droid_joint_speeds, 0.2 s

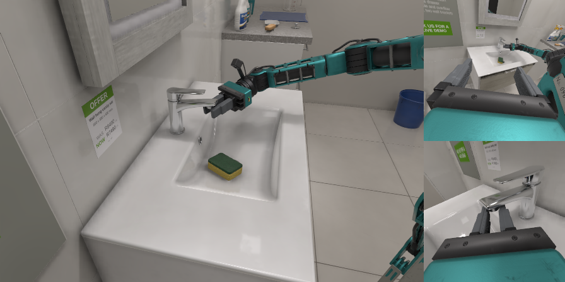R joints -44 60 38 69 -16 48 -103, 370 -650 899, 97 17 -17, 17 -98 0, 23. L joints 48 26 -2 141 -88 86 12, 312 64 1191, 26 -93 -26, -96 -28 1, 94. Torso joints 168. Camera 729 -57 1275, -43 -70 -57, -85 52 0

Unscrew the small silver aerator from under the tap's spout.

[-0.04, 0.00, 0.03, 0.02, 0.00, 0.00, 0.02, 1.00, 0.00, 0.00, 0.01, 0.00, 0.01, 0.00, 0.00, 0.00, 0.000]
